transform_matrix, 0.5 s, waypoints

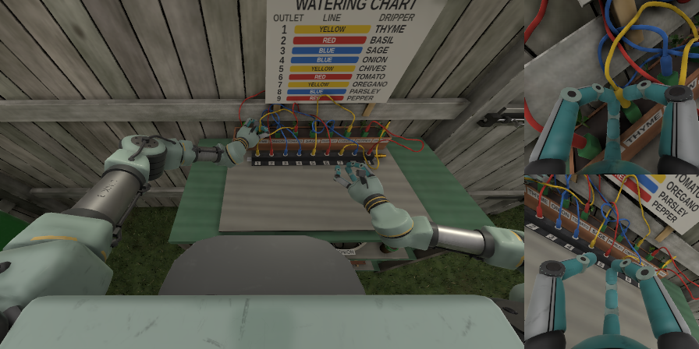R 480 -301 162, 97 10 -22, 10 -99 0, 17, tips 0 -34 147, 8 4 147, -6 4 146. L 751 15 135, 91 -39 -14, -39 -92 4, 8, tips 0 25 130, 6 2 132, -4 2 132. Base. Head 0 53. Camera 95 -2 633, 61 0 -80, 0 -100 0
right matrix: 0.218 0.101 0.971 0.480 0.022 -0.995 0.099 -0.301 0.976 0.000 -0.219 0.162; gripper: 0.017; thumb: 0.000 -0.034 0.147; index: 0.008 0.004 0.147; middle: -0.006 0.004 0.146
left matrix: 0.144 -0.393 0.908 0.751 -0.022 -0.919 -0.395 0.015 0.989 0.037 -0.141 0.135; gripper: 0.008; thumb: 0.000 0.025 0.130; index: 0.006 0.002 0.132; middle: -0.004 0.002 0.132
base: 0.000 0.000 0.000
head: -0.002 0.921

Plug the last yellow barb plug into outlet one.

right matrix: 0.219 0.101 0.971 0.481 0.022 -0.995 0.099 -0.301 0.976 0.000 -0.220 0.161; thumb: 0.000 -0.034 0.146; index: 0.007 0.004 0.147; middle: -0.005 0.003 0.146
left matrix: 0.145 -0.393 0.908 0.751 -0.029 -0.919 -0.393 0.016 0.989 0.031 -0.144 0.131; gripper: 0.021; thumb: 0.000 0.011 0.123; index: -0.020 0.011 0.105; middle: 0.019 0.011 0.105
head: 0.000 0.920
